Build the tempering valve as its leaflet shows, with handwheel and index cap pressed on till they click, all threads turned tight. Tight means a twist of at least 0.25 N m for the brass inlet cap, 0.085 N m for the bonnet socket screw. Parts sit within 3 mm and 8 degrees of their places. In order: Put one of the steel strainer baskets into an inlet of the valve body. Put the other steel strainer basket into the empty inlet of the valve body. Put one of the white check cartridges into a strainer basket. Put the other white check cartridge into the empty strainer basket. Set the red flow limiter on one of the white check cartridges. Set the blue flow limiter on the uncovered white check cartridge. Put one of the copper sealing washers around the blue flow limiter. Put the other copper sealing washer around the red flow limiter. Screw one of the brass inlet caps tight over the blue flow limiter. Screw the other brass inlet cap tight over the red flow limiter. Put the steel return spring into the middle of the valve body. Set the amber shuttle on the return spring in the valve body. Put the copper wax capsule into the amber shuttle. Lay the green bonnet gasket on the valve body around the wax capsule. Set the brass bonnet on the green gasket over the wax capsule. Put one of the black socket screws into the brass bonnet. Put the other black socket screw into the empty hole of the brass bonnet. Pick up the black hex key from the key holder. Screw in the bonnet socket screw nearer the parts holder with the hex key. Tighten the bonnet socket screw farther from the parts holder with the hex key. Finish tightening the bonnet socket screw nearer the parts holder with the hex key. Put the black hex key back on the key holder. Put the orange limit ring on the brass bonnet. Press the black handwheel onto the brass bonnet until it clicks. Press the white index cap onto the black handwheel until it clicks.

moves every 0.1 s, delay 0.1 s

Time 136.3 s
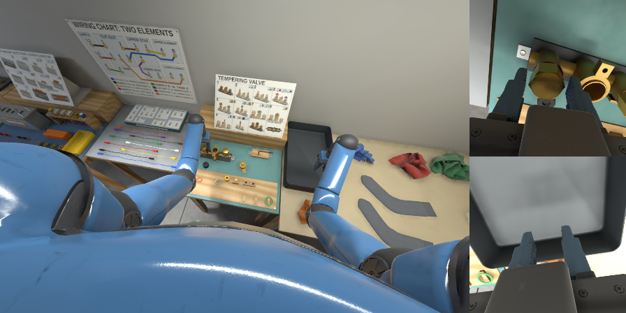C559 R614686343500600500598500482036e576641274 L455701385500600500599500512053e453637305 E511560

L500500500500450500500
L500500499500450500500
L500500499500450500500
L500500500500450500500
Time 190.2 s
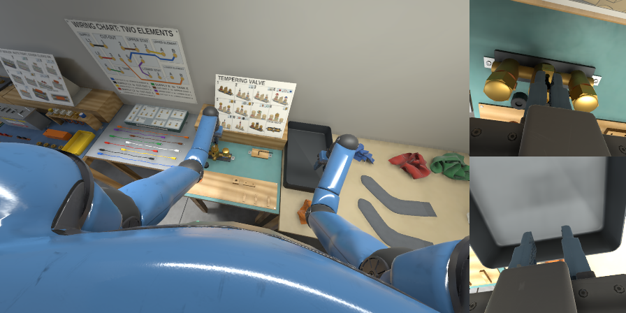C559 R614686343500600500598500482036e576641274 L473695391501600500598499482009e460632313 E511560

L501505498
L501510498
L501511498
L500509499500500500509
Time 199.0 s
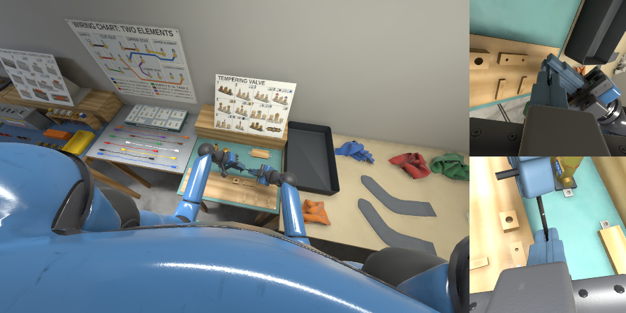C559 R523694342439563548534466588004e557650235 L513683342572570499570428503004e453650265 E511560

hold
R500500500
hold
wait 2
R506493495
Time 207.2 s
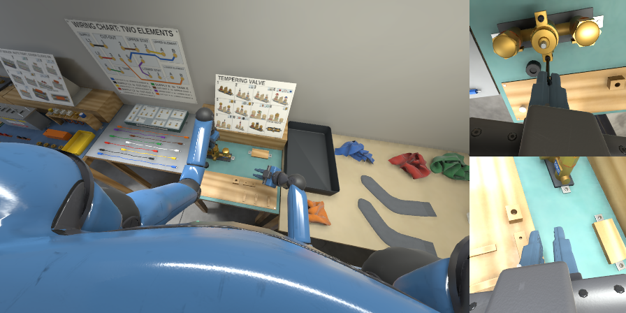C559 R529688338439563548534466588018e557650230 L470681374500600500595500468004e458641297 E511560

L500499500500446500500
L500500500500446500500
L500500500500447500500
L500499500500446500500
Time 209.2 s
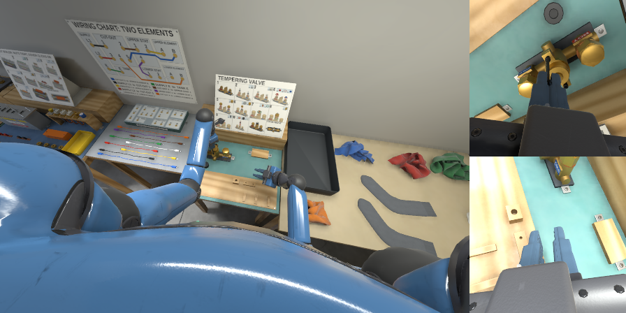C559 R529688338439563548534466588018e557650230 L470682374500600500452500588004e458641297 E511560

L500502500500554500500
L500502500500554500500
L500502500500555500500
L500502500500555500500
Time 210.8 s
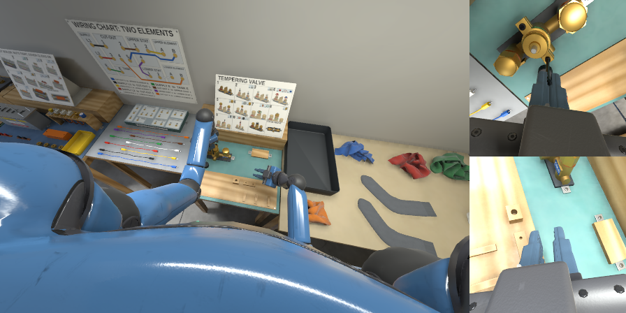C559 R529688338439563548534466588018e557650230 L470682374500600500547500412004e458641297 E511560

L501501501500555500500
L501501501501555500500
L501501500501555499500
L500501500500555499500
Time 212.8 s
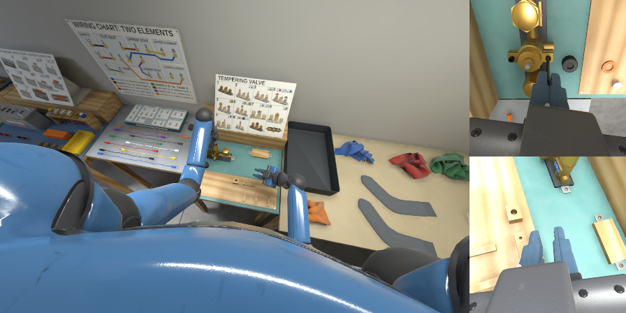C559 R529688338439563548534466588018e557650230 L470681374500600500472500404004e458641297 E511560

L500499500499446500500
L500500500500446500500
L500500500500446500500
L500500500500447500500
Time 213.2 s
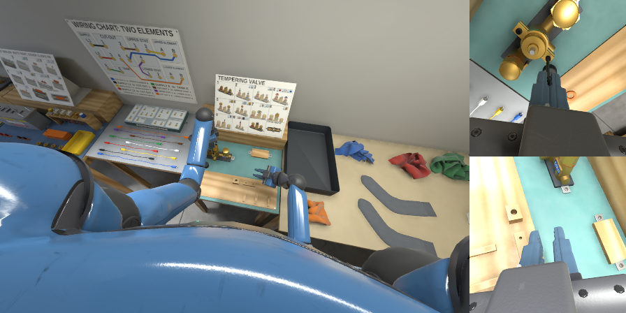C559 R529688338439563548534466588018e557650230 L470681374500600500559500419004e458641297 E511560

L500499500500447500500
L500500499500446500500
L500500500500446500500
L500500500500446500500
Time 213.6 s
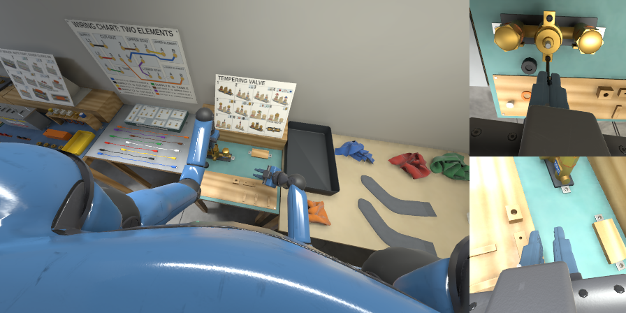C559 R529688338439563548534466588018e557650230 L470681374500600500597500477004e458641297 E511560

L500499500500446500500
L500499500500447500500
L500500500500446500500
L500500500500446500500
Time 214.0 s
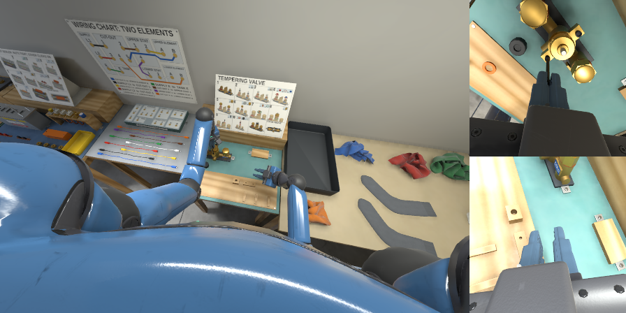C559 R529688338439563548534466588018e557650230 L470681374500600500577500564004e458641297 E511560

L500500499500446500500
L500499499500447500500
L500499500500447500500
L500500500500446500500
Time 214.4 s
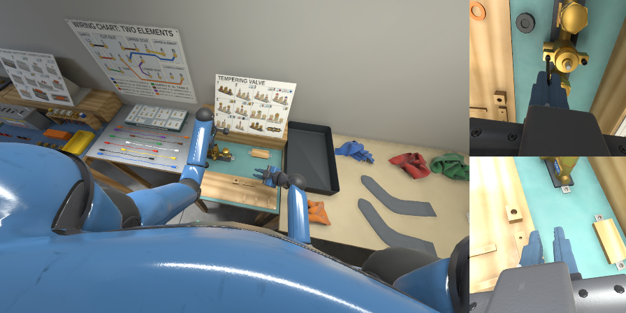C559 R529688338439563548534466588018e557650230 L470681374500600500507500600004e458641297 E511560

L500500500500446500500
L500500500500450500500
L500502500500469500500
L500505500500489500500
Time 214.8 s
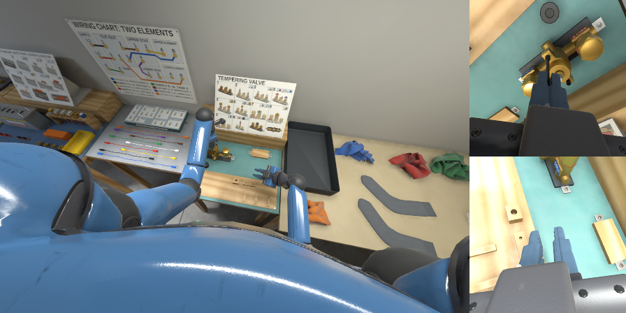C559 R529688338439563548534466588018e557650230 L470681374500600500443500582004e458641297 E511560

L500505499
L500503500
L500502500
hold
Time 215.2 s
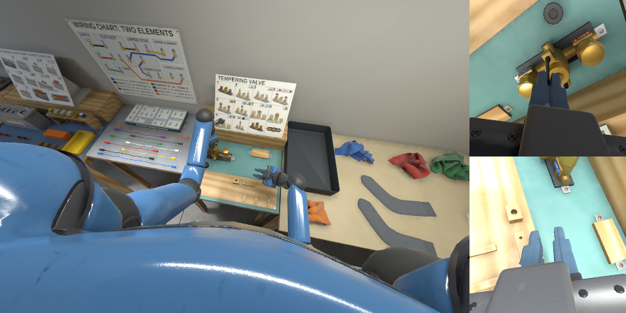C559 R529688338439563548534466588018e557650230 L470682374500600500442500581004e458641297 E511560

hold
L500502500500523500500
L500502500500545500500
L500502500500553500500
L500502500500554500500
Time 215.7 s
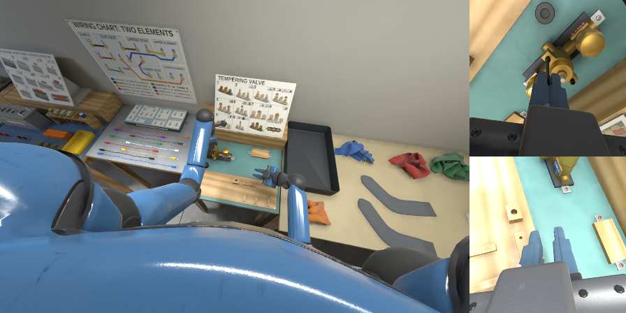C559 R529688338439563548534466588018e557650230 L470682374500600500471500596004e458641297 E511560

L500502500500555500500
L500502500500555500500
L500502500500555500500
L499502500500555500500
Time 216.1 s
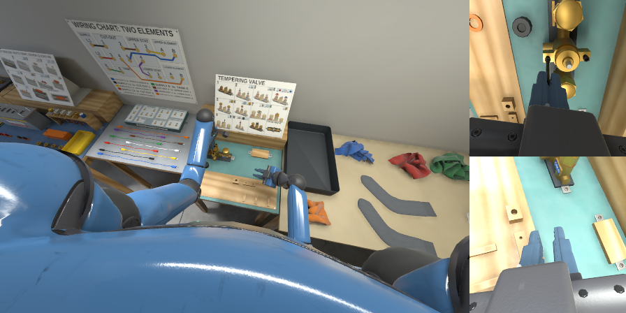C559 R529688338439563548534466588018e557650230 L470682374500600500549500587004e458641297 E511560

L499502501500555500500
L500502501500554500500
L500502501500554500500
L500502501500555500500
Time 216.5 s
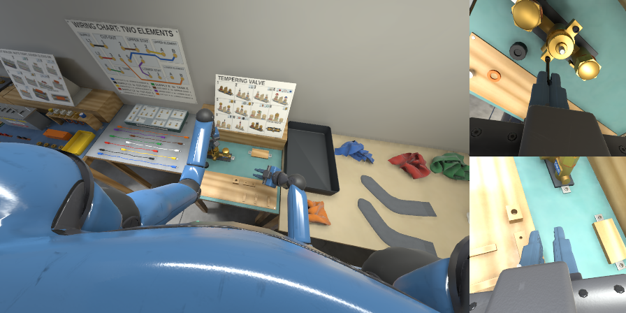C559 R529688338439563548534466588018e557650230 L470682374500600500599500514004e458641297 E511560

L500502501500555500500
L500502501501555500500
L500502501501555499500
L500502501500555499500
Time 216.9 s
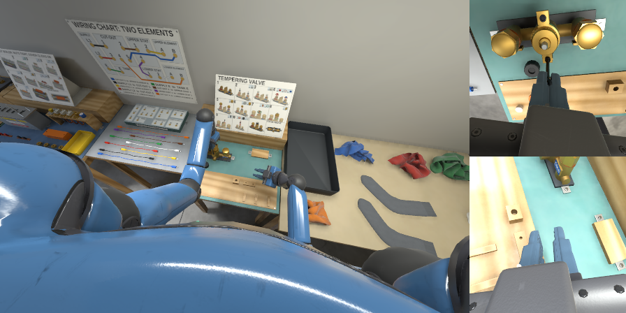C559 R529688338439563548534466588018e557650230 L470682374500600500578500437004e458641297 E511560

L500501501500554500500
L500501501501554500500
R500500500 L501501500501555500500
L501501500501555500500
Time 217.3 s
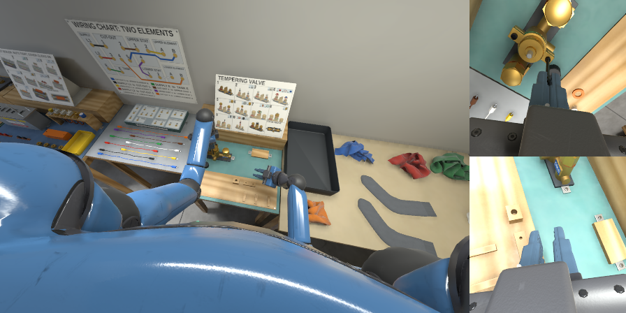C559 R529688338439563548534466588018e557650230 L470682374500600499518499402004e458641297 E511560

L500501500500555499500
L500501501500554499500
L501501500500554500500
L501501500500555500500
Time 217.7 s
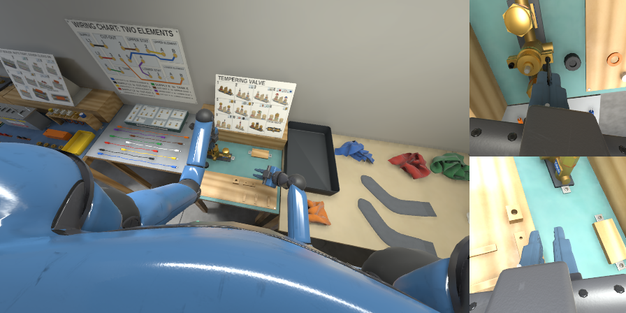C559 R529688338439563548534466588018e557650230 L470682374500600500433500426004e458642297 E511560

L500501500500555500500
L500501500500551499500
L500499500500532499500
L500497500
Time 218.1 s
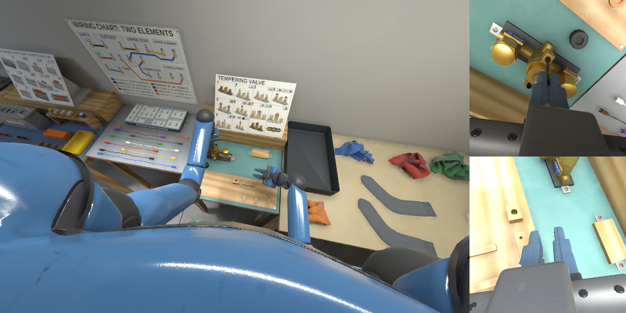C559 R529688338439563548534466588018e557650230 L470682374500600500401500486004e457642297 E511560

L501495500500502500500
L501495500500497500500
L500497500500478500500
L499499500500457500500
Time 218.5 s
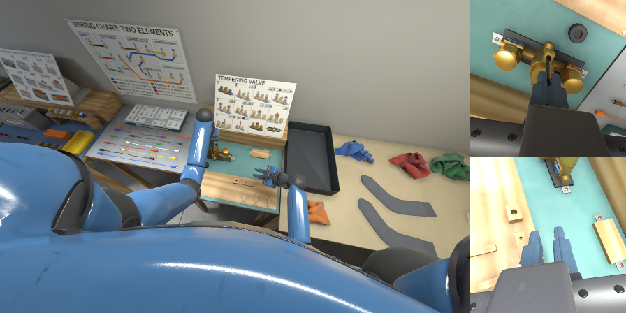C559 R529688338439563548534466588018e557650230 L470681374500600500400500494004e458641297 E511560

L500500500500448500500
L500500499500447500500
L500500499500447500500
L500500500500446500500
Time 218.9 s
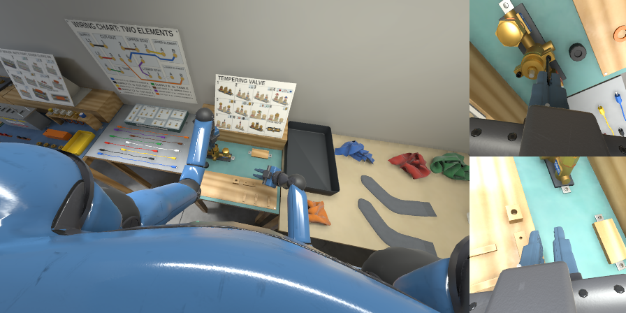C559 R529688338439563548534466588018e557650230 L470681373500600500436500423004e458642297 E511560

L500499500499446500500
L500499500499447500500
L500500500500447500500
L500500500500446500500
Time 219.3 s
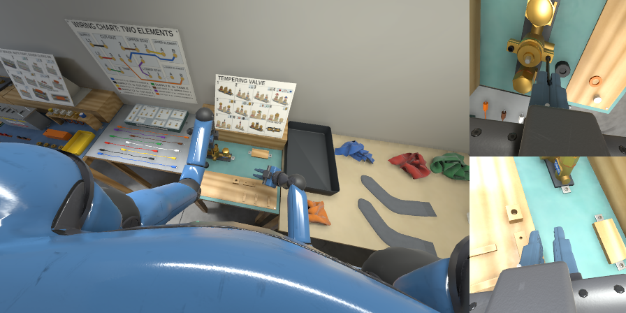C559 R529688338439563548534466588018e557650230 L470681374500600500502500400004e458641297 E511560

L500500500500446500500
L500500500500446500500
L500500499500446500500
L500499499500446500500
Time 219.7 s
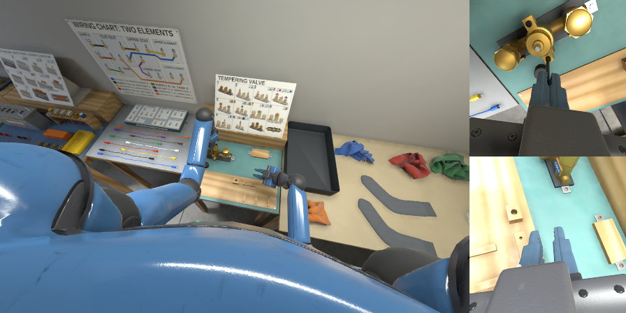C559 R529688338439563548534466588018e557650230 L470681374500600500574500433004e458641297 E511560

L500499500500446500500
L500500500500447500500
L500500500500446500500
L500500500500446500500
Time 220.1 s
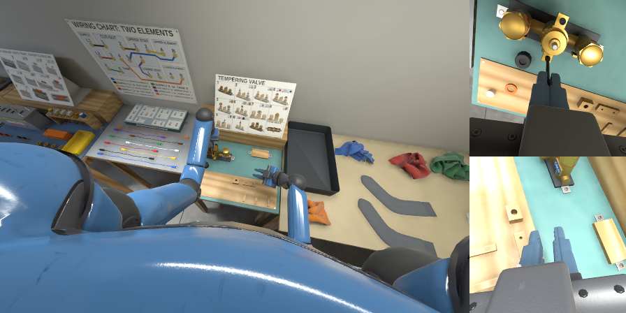C559 R529688338439563548534466588018e557650230 L470681374500600500598500518004e458641297 E511560

L500499500500447500500
L500499500500447500500
L500500500500446500500
L500500499500446500500
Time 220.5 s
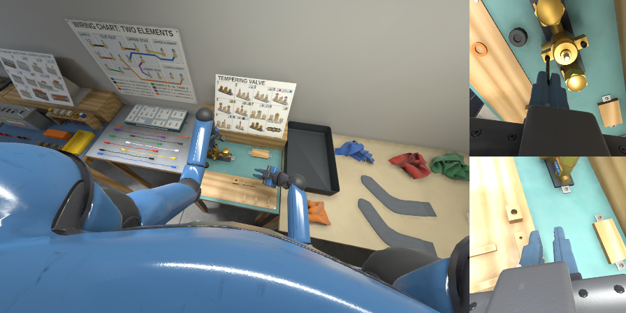C559 R529688338439563548534466588018e557650230 L470681374500600500562500578004e458641297 E511560

L500499500500446500500
L500499500500447500500
L500500500500446500500
L500501499500450500500
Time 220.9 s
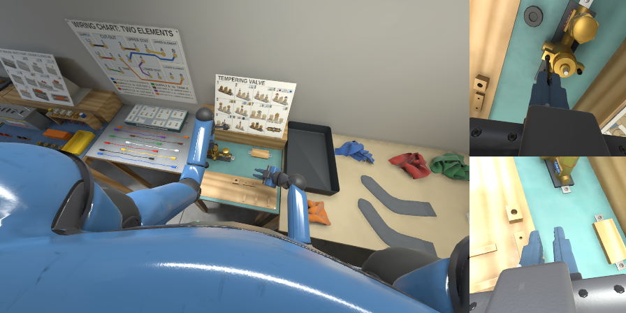C559 R529688338439563548534466588018e557650230 L470681374500600500476500597004e458641297 E511560

L500503499500469500500
L500504500501489500500
L500504500
L500503500
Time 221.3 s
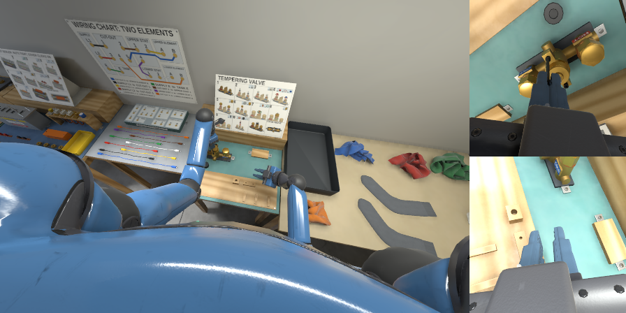C559 R529688338439563548534466588018e557650230 L470682374500600500441500581004e458642296 E511560

L500502500
hold
hold
L500502500499523500500
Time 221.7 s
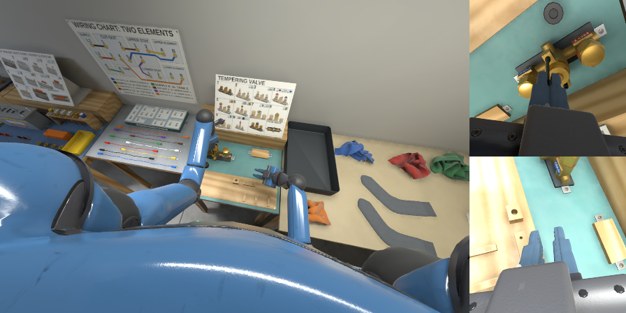C559 R529688338439563548534466588018e557650230 L470682374500600501441500581004e457642297 E511560

L500502500499546500500
L500502500500554500500
L500502500500554500500
L500502500500554500500
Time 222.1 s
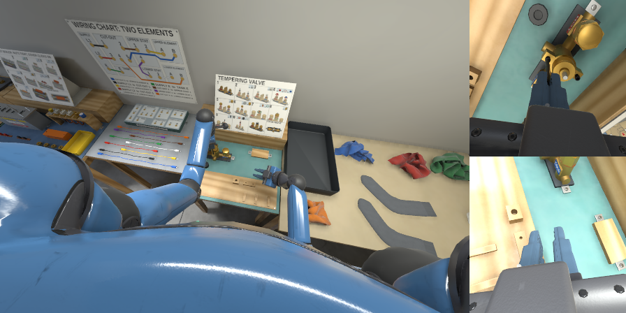C559 R529688338439563548534466588018e557650230 L470682374500600500501500600004e458642297 E511560

L499502500500555500500
L499502500500555500500
L500502501500554500500
L500502501500555500500
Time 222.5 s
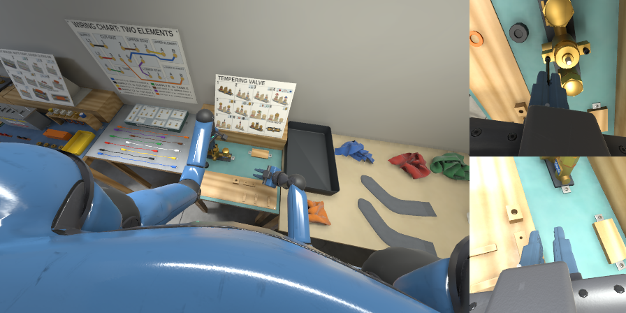C559 R529688338439563548534466588018e557650230 L470682374500600500566500575004e457642297 E511560

L500502501500555500500
L500502501500555500500
L500502501500555500500
L500502501501554500500
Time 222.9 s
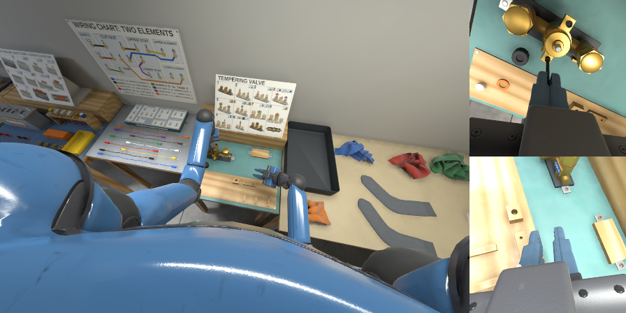C559 R529688338439563548534466588018e557650230 L470682374500600499600500493004e458641297 E511560

L500502501501554500500
L500502501500555500500
L500502501500555499500
L500501501500555499500
